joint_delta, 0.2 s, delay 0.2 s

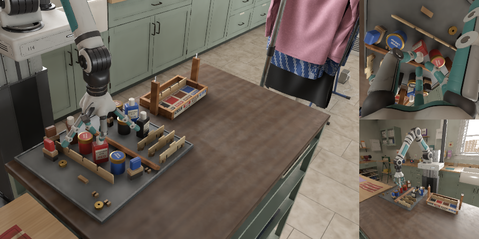R joints 13 35 108 0 37 -166, 559 -116 1005, 0 0 -100, -89 46 0, 29, tips 0 -22 146, 113 -37 129, 13 18 146, -13 18 146, -112 -36 130. Torso joints 822. Base. Camera 1215 -725 1683, -43 70 -57, 82 57 9

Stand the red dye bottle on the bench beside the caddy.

R499525498500477501501t500500500i500500500m500500500r500500500l499499499
